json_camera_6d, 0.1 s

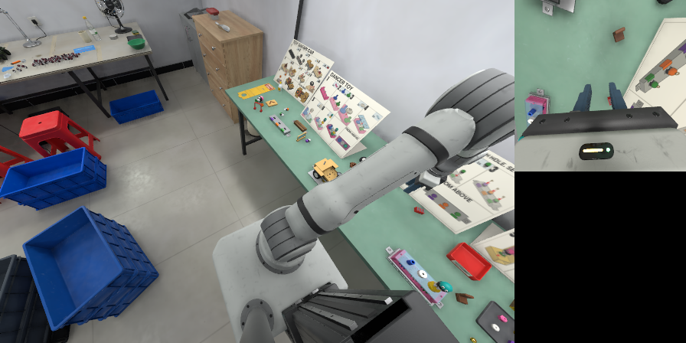R 621 62 700, 0 55 83, 61 -66 44, 33. Base. Camera 757, 0 -56 -83
{"arm": {"position": [0.621, 0.062, 0.700], "rotation": [-0.793, -0.506, 0.339, 0.610, -0.662, 0.437], "gripper": 0.033}, "base": [0.000, 0.000, 0.000]}

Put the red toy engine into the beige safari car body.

{"arm": {"position": [0.677, 0.090, 0.697], "rotation": [-0.852, -0.432, 0.295, 0.523, -0.706, 0.477], "gripper": 0.033}, "base": [0.000, 0.000, 0.000]}
